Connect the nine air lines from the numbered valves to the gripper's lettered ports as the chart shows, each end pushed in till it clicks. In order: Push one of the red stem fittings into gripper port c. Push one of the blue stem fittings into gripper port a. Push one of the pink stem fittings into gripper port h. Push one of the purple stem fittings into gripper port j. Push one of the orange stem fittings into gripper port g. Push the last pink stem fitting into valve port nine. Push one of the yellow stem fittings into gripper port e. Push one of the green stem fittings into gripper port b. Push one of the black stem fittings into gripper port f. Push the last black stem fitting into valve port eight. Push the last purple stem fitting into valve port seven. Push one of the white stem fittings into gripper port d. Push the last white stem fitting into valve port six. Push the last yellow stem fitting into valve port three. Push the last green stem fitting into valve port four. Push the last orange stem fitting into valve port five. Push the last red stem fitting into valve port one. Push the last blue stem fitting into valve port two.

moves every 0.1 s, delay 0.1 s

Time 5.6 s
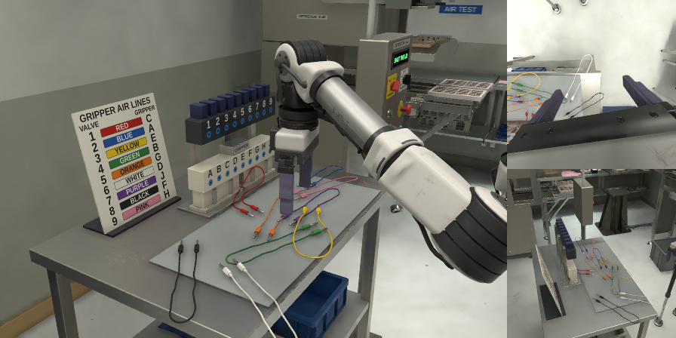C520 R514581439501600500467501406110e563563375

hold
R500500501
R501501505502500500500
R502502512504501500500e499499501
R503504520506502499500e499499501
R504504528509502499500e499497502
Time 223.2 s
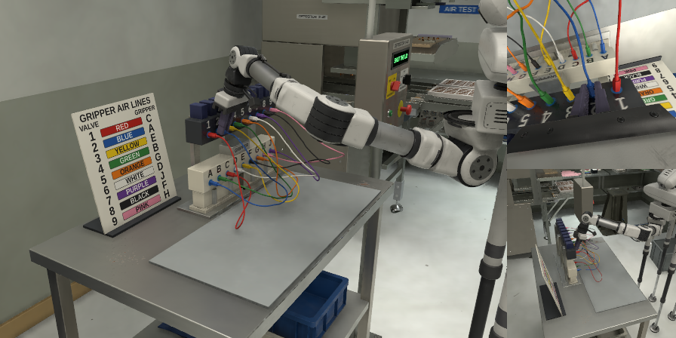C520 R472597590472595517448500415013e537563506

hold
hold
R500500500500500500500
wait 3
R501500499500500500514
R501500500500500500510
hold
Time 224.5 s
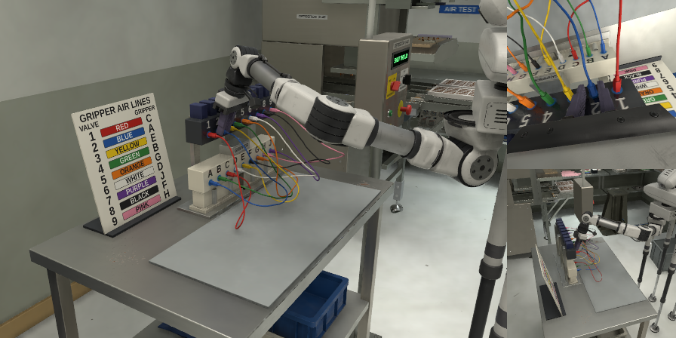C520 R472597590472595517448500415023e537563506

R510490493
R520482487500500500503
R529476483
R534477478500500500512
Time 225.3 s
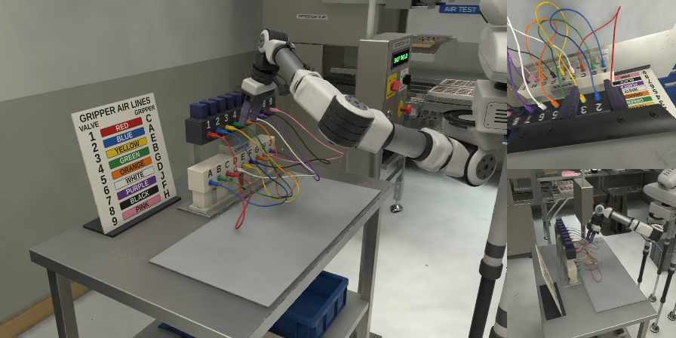C520 R492585577471594517448500415045e542559490

R542493474500500499500e517497468
R538494476500500499505e517496472
R530496481e514497478
R521497487
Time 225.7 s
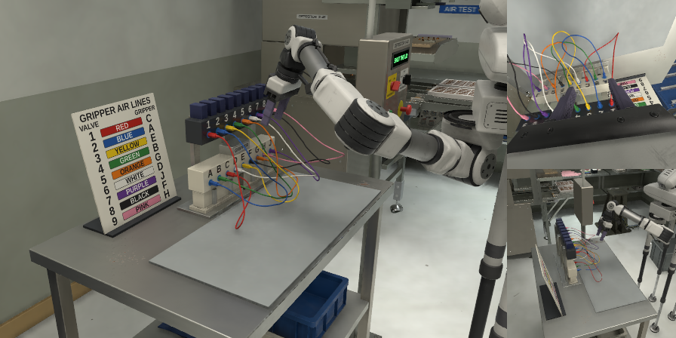C520 R508582567471594518448500415061e549559476

R510499494
hold
R500500500
hold
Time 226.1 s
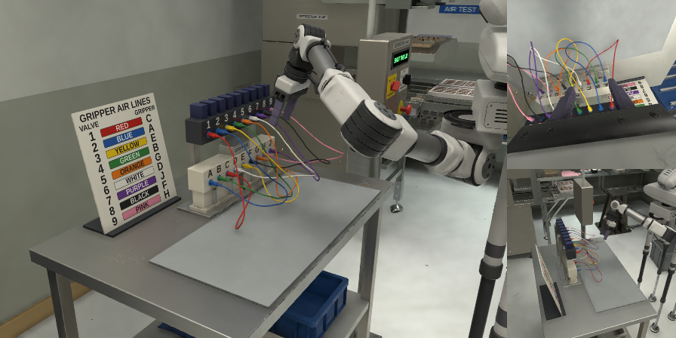C520 R512581564472594518448500415061e552559473

hold
hold
hold
R500500501
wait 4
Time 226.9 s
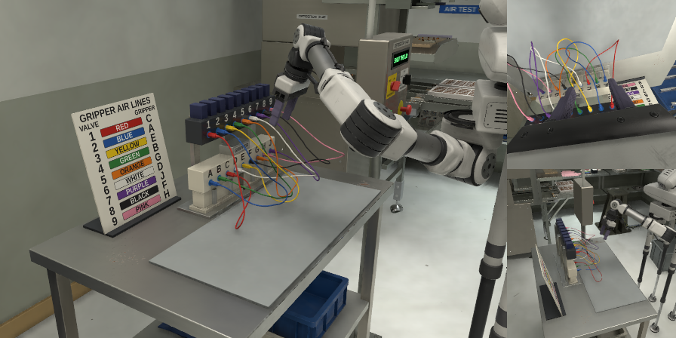C520 R512581564472594518448501415061e551558473

hold
hold
hold
hold
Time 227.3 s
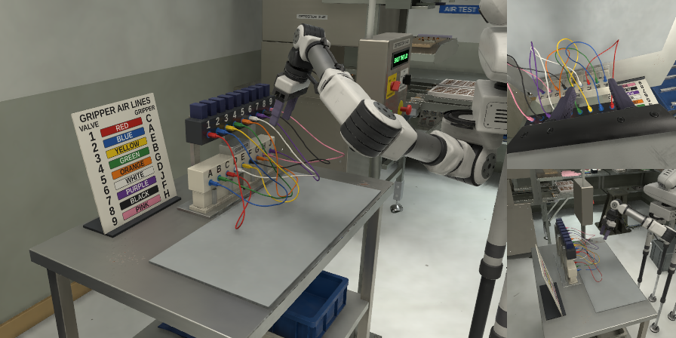C520 R512581564472594518448501415061e551558473

hold
hold
hold
hold
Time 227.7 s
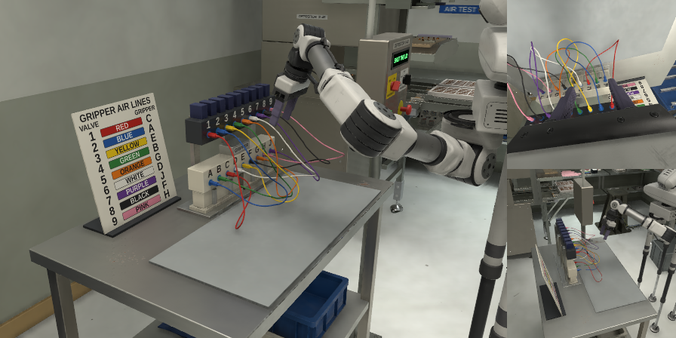C520 R512581564472594518448501415061e551558473

done
